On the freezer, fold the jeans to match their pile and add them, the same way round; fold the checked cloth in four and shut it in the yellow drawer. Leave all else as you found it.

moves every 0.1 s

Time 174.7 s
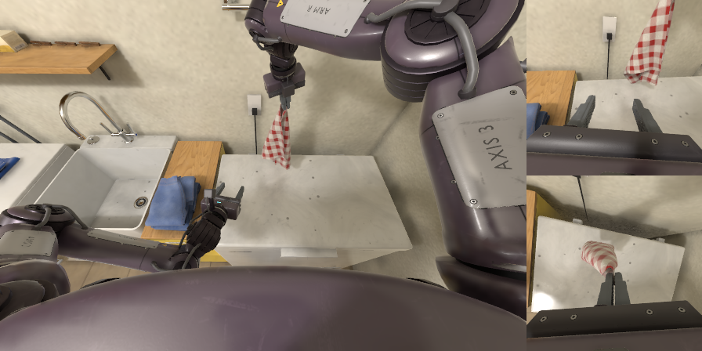C556 R521596384516597521595479523002e548522305 L476639330519540590598500479060e392589274 E500556

R502500495497511504500e487506501 L521508498504501499500e515524495
R501500495497512504500e487504499 L521508499504501499500e515523495
R501499495498512504500e489504499 L522508499504501499500e516522494
R501500494498511504500e491505500 L523508499504502499500e517521493
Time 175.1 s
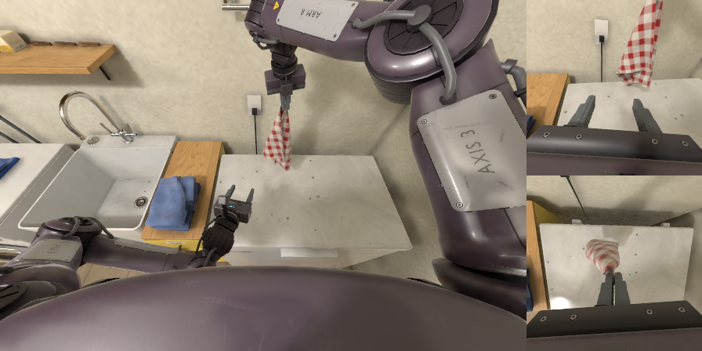C556 R521596383514598514599485506002e545523305 L485643330521534592597500478060e399600271 E500556

R502500495498511504500e492505500 L524508499504502499500e517520492
R502500495498511504500e491506501 L524508499504501499500e519520491
R502499495497511504500e492507501 L524507499504501499500e519519490
R501500494498510503500e493506501 L520506499504501500500e516515491
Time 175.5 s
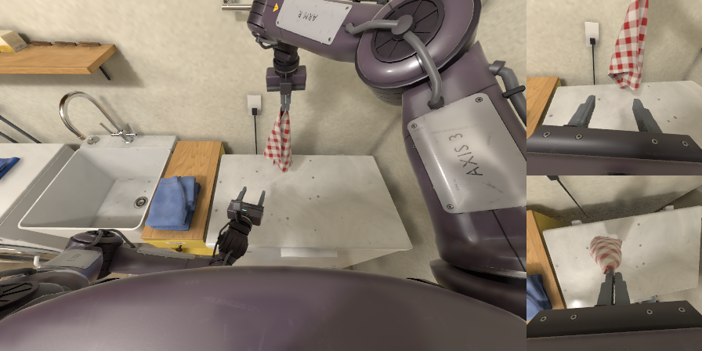C556 R521596382510599508599491490002e542524305 L495646331523528593597500476060e408609267 E500556

R501500495499507502500e496504500 L515504499503501500500e512510494
R501500496499504502500e497503500 L509502499e506505497
hold
R502500497500500500500
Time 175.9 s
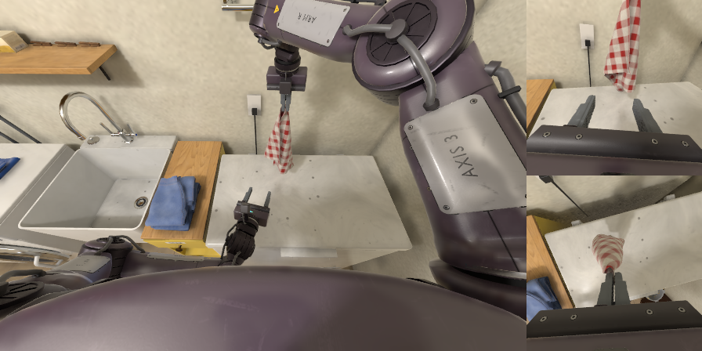C556 R520596381508600506598493483002e542524305 L499648331524526594597500475060e411613264 E500556

hold
hold
hold
hold
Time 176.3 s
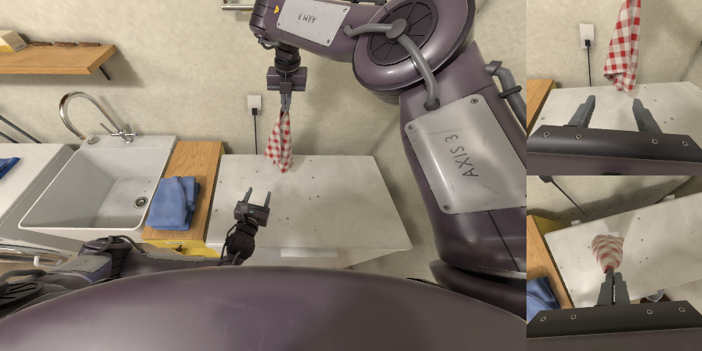C556 R521596381508600506598493483002e542524305 L499648331524526594597500475060e411612264 E500556

R502500496 L500500498
hold
L500500499
hold
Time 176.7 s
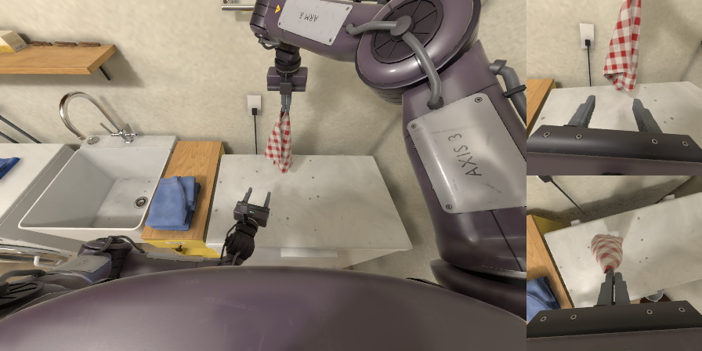C556 R521596381508600506598493483002e543523305 L499648331524526594597500475060e411612264 E500556

hold
hold
hold
hold
